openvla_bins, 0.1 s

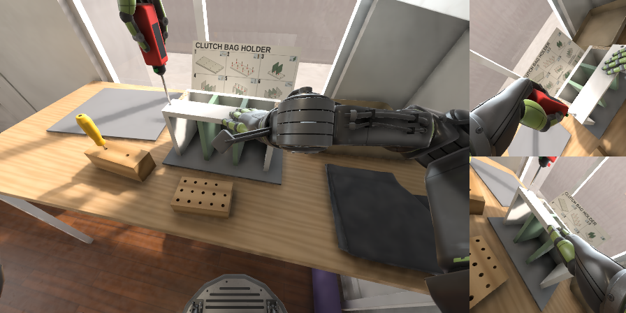R 30 -23 435, -6 52 85, -30 -83 48, 30, tips 56 104 74, 27 144 97, 4 154 101, -18 145 97, -40 123 85. L -189 -258 388, -5 65 76, -59 59 -55, 32, tips 31 -23 124, 19 -74 126, 4 -68 125, -12 -64 121, -28 -87 110. Base. Head 0 47. Camera 457, 0 -68 -73

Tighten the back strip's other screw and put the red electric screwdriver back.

128 128 128 128 128 128 40 128 128 128 128 128 128 128 128 128 128 128 128 128 128 128 128 128 128 128 128 128 47 128 128 128 128 128 128 128 128 128 128 128 128 128 128 128 128 128 128 128 128
